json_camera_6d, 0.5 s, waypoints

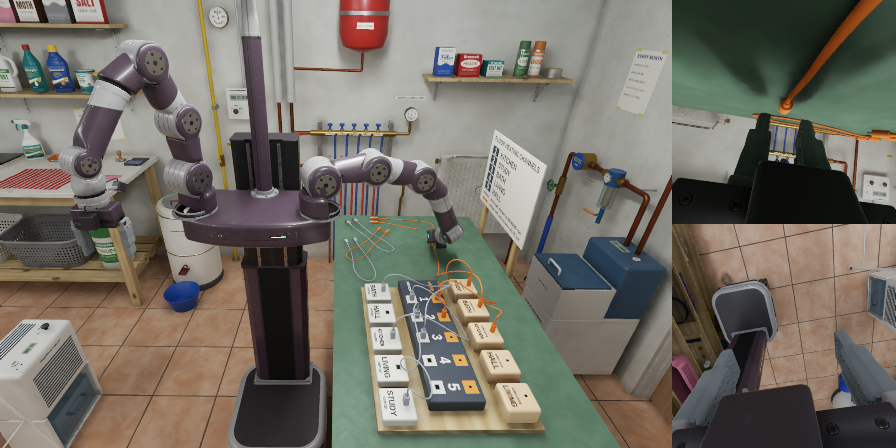R -557 62 919, -1 88 48, -100 -1 -1, 94. L 399 61 1528, -3 14 99, -100 0 -3, 27. Base. Camera 823, 1 -88 -48
{"right": {"position": [-0.557, 0.062, 0.919], "rotation": [0.001, 0.481, -0.877, -1.000, -0.011, -0.007], "gripper": 0.094}, "left": {"position": [0.399, 0.061, 1.528], "rotation": [0.002, 0.991, -0.136, -1.000, -0.002, -0.028], "gripper": 0.027}, "base": [0.000, 0.000, 0.000]}

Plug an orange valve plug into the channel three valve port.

{"right": {"position": [-0.558, 0.063, 0.919], "rotation": [0.001, 0.481, -0.877, -1.000, -0.011, -0.007], "gripper": 0.094}, "left": {"position": [0.400, 0.071, 1.546], "rotation": [0.004, 0.994, -0.109, -1.000, 0.001, -0.028], "gripper": 0.020}, "base": [0.000, 0.000, 0.000]}
